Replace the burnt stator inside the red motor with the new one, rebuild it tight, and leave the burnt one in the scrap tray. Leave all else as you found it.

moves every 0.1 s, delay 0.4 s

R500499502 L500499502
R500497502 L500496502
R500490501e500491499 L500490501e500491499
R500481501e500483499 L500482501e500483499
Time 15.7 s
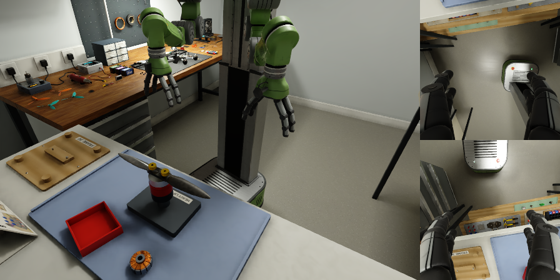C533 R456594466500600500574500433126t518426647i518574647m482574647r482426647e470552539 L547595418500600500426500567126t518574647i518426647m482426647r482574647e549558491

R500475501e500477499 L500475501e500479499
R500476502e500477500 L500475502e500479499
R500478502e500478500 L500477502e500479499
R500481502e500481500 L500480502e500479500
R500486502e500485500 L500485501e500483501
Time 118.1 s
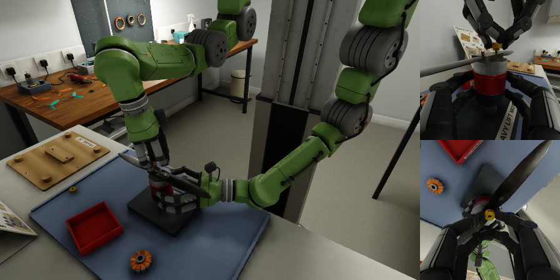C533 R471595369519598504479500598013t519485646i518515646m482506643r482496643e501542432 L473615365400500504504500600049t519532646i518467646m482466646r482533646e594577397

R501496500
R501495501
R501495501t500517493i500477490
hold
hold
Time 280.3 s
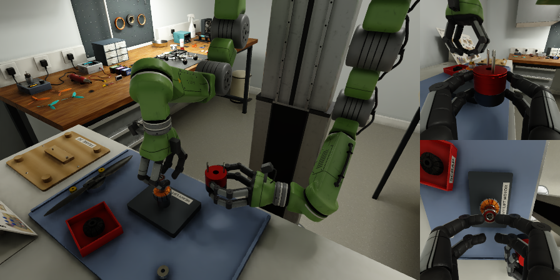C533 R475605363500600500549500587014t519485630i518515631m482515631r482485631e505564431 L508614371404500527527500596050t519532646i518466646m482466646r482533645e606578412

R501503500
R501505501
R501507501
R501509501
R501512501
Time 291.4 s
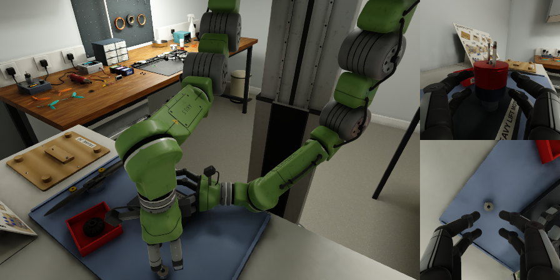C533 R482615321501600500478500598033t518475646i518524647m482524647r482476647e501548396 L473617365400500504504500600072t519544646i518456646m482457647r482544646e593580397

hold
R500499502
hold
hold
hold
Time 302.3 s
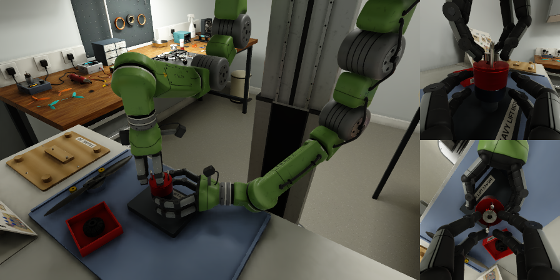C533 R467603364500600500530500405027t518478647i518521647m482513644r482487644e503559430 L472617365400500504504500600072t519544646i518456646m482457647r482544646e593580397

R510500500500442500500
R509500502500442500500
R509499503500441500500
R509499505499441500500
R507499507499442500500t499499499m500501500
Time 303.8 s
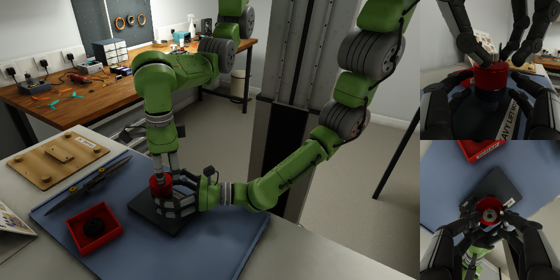C533 R476603367500600500466500594026t518478646i518520646m482520646r482481646e507549437 L472617365400500504504500600072t519544646i518456646m482457647r482544646e593580397

Rt500504499
R501500500500501500500t500509497i500484494m500496498r500504498
R501500500500502500500t500514495i500477490m500488494r500512494
R501499500500502500500m500488494r500512494
R501499500500503500500t500515494i500476490m500489495r500511495
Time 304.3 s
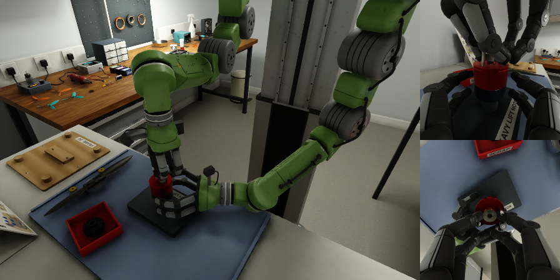C533 R475603368500600500451500587020t518482645i518518646m482509643r482492643e508549437 L472617365400500504504500600072t519544646i518456646m482457647r482544646e593580397

R501499499500505500500
R501499499500509500500
R502499497500521501500
R502500495500535501500
R501500493500547500500
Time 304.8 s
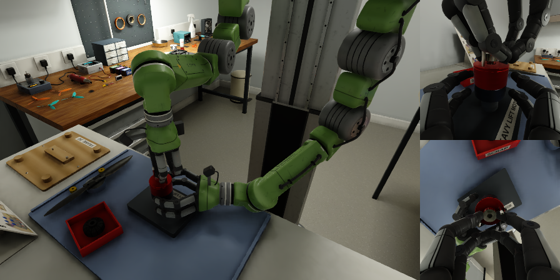C533 R476603367500600500455500590018t518483646i518517646m482506642r482495642e507549437 L472617365400500504504500600072t519544646i518456646m482457647r482544646e593580397

R500499492499555500500
R498500492500559500500
R496500493500560500500
R494499494500560500500
R493499496500560500500
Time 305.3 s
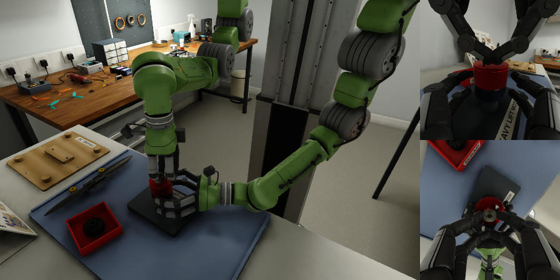C533 R476603365500600500514500599018t518483646i518517646m482506642r482495642e507552435 L472617365400500504504500600072t519544646i518456646m482457647r482544646e593580397

R492500498500560500500
R492500500500560501500
R492500502500560500500
R492499504500560500500
R493500506500560500500
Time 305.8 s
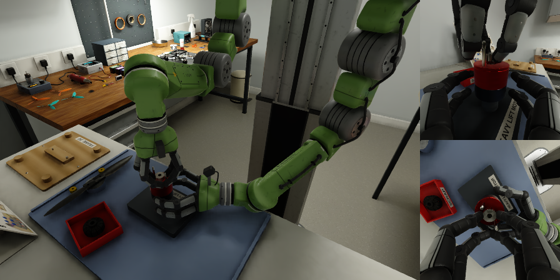C533 R473603361500600500595500532018t518483646i518517646m482506642r482495642e504557430 L472617365400500504504500600072t519544646i518456646m482457647r482544646e593580397

R495500507500560500500
R497499509500560500500
R498500510500560500500e500504504
R500500510500560500500e502502505 L501499501
R503499510500560500500e503501505
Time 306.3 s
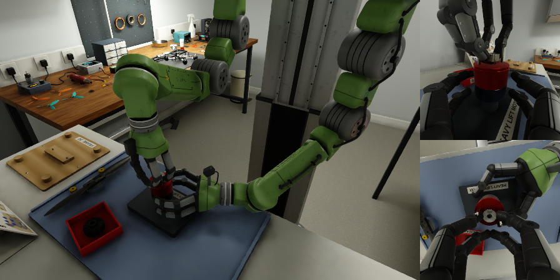C533 R468603362500600500570500429018t518483646i518517646m482506642r482495642e502561428 L472617365400500504504500600072t519544646i518456646m482457647r482544646e593580397

R505500509500560500500e504500506
R506500508500559500500e504499506
R507500507500556500500e504502505
R508500505500550500500e503504503
R506499503500531500500e501503501
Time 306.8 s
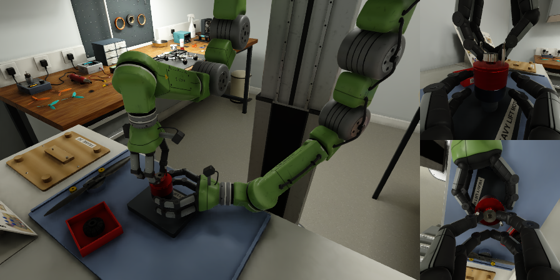C533 R467603367500600500466500406018t518483646i518517646m482506642r482495642e503564431 L472617365400500504504500600072t519544646i518456646m482457647r482544646e593580397

hold
hold
R502500500500500500500
hold
hold
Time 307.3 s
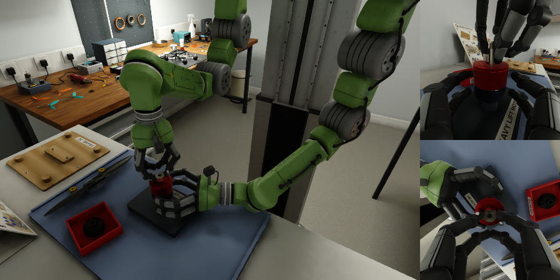C533 R469603370500600500409500459018t518483646i518517646m482506642r482495642e504565434 L472617365400500504504500600072t519544646i518456646m482457647r482544646e593580397

R501499500500498500500t500511496i500482493m500492497r500508497
R501499500500495500500t500504499i500494498m500497499r500503499
R500500499500486500500t500499500i500501500m500501500r500499500
R498500498500475500500t500499500i500501500
R496499496500460500500t500498500i500501500m500502500r500498500
R496499494500448500500t500498500i500501500m500502500r500498500
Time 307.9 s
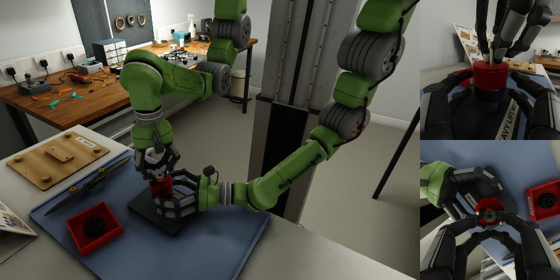C533 R469603370500600500409500458019t518482646i518517646m482506642r482494642e504565434 L472617365400500504504500600072t519544646i518456646m482457647r482544646e593580397

R496499493500442500500
R498499493500441500500
R500499492500442500500m500504501r500496501
R502499492499442500500t500501500m500505501r500495501
R503499493499441500500i500501500m500508502r500491502
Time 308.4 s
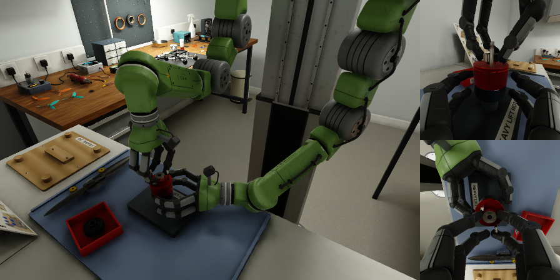C533 R468603367501600500456501410024t518480646i518520647m482509643r482492643e503562432 L472617365400500504504500600072t519544646i518456646m482457647r482544646e593580397

R505499493500441501500t501500500m500506502r500493502e501488498 Le499500500
R507499494500442501500m500505502r500495502
R508500496500442500500t500499500r500497501
R509499498500442500500m500502501r500498501
R510499500500442500500
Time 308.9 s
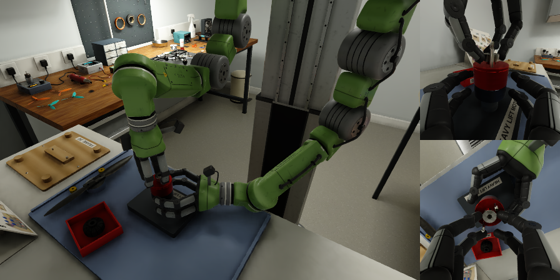C533 R468603363500600500559500420025t518480646i518521647m482515644r482485644e503558430 L472617365400500504504500600072t519544646i518456646m482457647r482544646e593580397

R510499501499442500500
R509500503500442500500m500501500r500499500
R508499505500441500500
R507499506500442500500t500500501
R506500508500442500500e504489508 Le499500500
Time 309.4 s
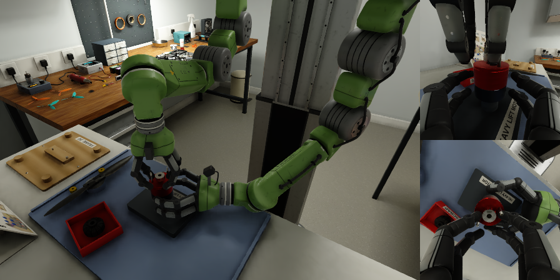C533 R472603361500600500599500515027t518479646i518522647m482519646r482481646e504553430 L472617365400500504504500600072t519544646i518456646m482457647r482544646e593580397

R504500509500441500500e504493508
R503500509500441500500i500499499e503500507
R501500509500444500500e502502506
R500499508500454500500e501502504
R499499506500466500500e500502502
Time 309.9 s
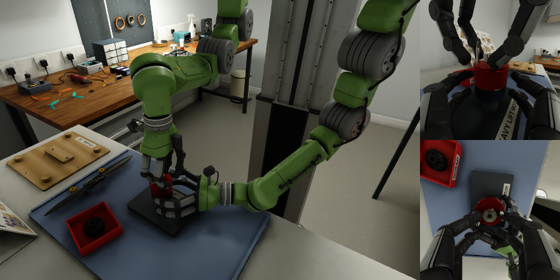C533 R476603364500600500533500594027t519479647i518522647m482520646r482480646e507548434 L472617365400500504504500600072t519544646i518456646m482457647r482544646e593580397

R500500503500481500500t499500499e500502500
hold
Ri500498500
hold
hold
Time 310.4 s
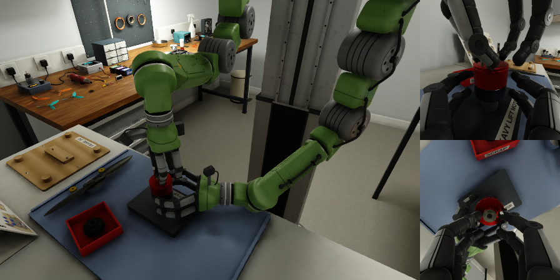C533 R475603368500600500453500588027t519479647i518522646m482520646r482480646e508549437 L472617365400500504504500600072t519544646i518456646m482457647r482544646e593580397

hold
hold
R502499500
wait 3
R501499501500501500500t501504501i500495500m500497501r500503501
R501499501500502500500
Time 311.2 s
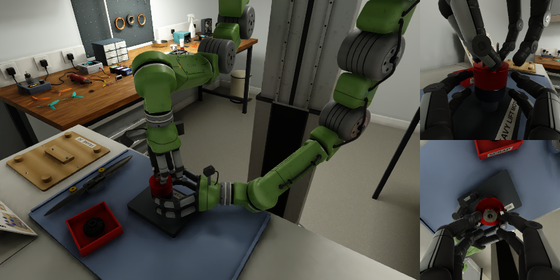C533 R476603367500600500451500587026t518479646i518521646m482520646r482480646e508549437 L472617365400500504504500600072t519544646i518456646m482457647r482544646e593580397

R501500500500502500500t500505500i500499500m500496500
R501500500500503500500t500503499i500496499m500497499r500503499
R501500500500505500500t500508496i500487495m500489495r500511495
R501500500500509500500t500513494i500478491m500482492r500519492
R502499498500522500500t500515493i500476489m500481491r500519491
R502499495500535500500t500510496i500484494m500495498r500505498
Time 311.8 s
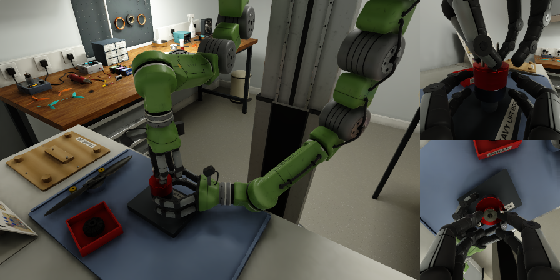C533 R476603367500600500453500588022t519482647i518520647m482517647r482483647e508549437 L472617365400500504504500600072t519544646i518456646m482457647r482544646e593580397

R501499493500547500500t500506498i500491497m500502501r500497501
R500499492500555500500t500507497i500488496m500500501r500500501
R498499492500559500500t500509497i500486495m500497499r500503499
R496499493500560501500t500511496i500483494m500494498r500506498
R495499494500560501500t500513495i500481493m500492496r500508496
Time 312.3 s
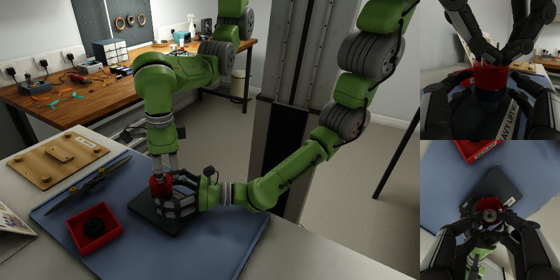C533 R476603366500600500484500599018t519483646i518518646m482506642r482494642e507551436 L472617365400500504504500600072t519544646i518456646m482457647r482544646e593580397

R494499496500560500500t500515494i500479491m500491495r500509495
R493499498500560500500t500516494i500479491m500490495r500510495
R492499500500560500500
R492499502500560500500t500516493
R493499504500560500500
